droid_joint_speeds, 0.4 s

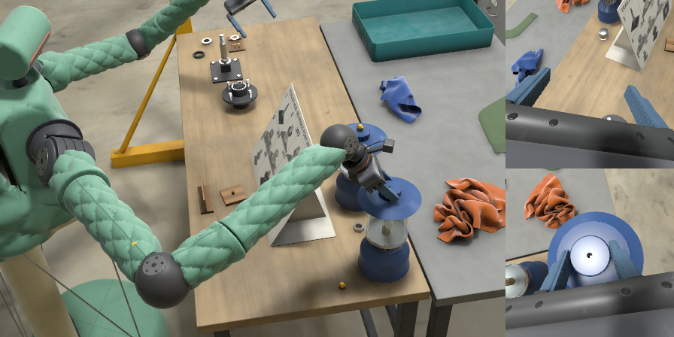R joints -32 93 45 99 -108 70 38, 738 -778 283, 56 -25 -79, -41 -91 -1, 56. L joints 70 28 -39 98 -92 84 -40, 837 29 351, 19 -72 -66, -95 3 -31, 110. Torso joints 628. Camera -63 -1667 1388, 33 68 -65, 86 -50 -8

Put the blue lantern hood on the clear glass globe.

[-0.01, -0.01, -0.02, 0.01, -0.01, -0.02, 0.01, 0.55, 0.00, 0.00, 0.00, 0.00, 0.00, 0.00, 0.00, 0.00, 0.000]
